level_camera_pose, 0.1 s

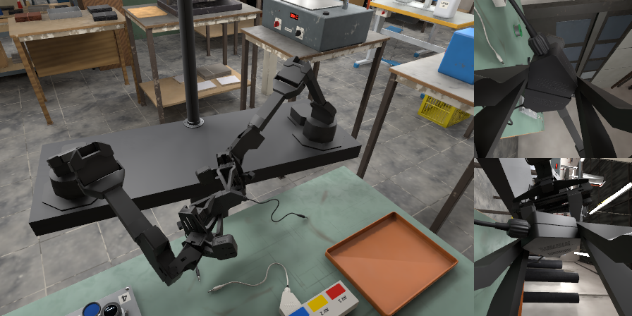R -40 596 556, 41 -4 91, -34 -93 11, 50. L -5 586 584, -5 -9 -99, -34 -94 10, 46. Camera 718, 1 62 78, 100 -2 0
R490649389541496591466407511050 L499647396495491401466406510046

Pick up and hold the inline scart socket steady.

R490649389541495591466406510040 L499647396495492401466407510064
